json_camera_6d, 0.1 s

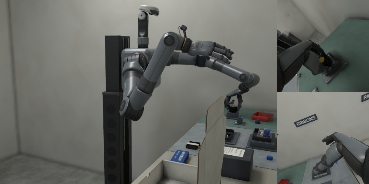R 344 -154 1193, 74 43 52, 58 -1 -82, 96, tips 17 -13 122, 29 106 123, 6 107 125, -18 107 121. L 603 100 1760, -1 98 17, 79 11 -60, 44, tips 17 -16 124, 26 -77 125, 6 -76 124, -13 -40 66. Base. Camera 1232, 0 -99 -17
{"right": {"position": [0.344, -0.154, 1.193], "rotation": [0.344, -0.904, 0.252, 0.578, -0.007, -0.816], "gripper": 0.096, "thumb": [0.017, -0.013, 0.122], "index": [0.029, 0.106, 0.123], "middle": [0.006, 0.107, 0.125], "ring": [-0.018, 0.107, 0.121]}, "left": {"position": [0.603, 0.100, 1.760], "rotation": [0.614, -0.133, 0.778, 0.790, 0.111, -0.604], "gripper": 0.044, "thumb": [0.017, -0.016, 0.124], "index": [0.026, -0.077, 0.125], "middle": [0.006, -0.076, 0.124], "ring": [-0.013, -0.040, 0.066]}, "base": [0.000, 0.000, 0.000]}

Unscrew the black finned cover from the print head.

{"right": {"position": [0.344, -0.154, 1.193], "rotation": [0.344, -0.904, 0.252, 0.578, -0.007, -0.816], "gripper": 0.096, "thumb": [0.017, -0.013, 0.122], "index": [0.029, 0.106, 0.124], "middle": [0.006, 0.107, 0.125], "ring": [-0.018, 0.107, 0.121]}, "left": {"position": [0.603, 0.102, 1.760], "rotation": [0.490, -0.146, 0.859, 0.872, 0.091, -0.482], "gripper": 0.026, "thumb": [0.019, -0.045, 0.117], "index": [0.025, -0.062, 0.122], "middle": [0.006, -0.062, 0.120], "ring": [-0.013, -0.040, 0.063]}, "base": [0.000, 0.000, 0.000]}
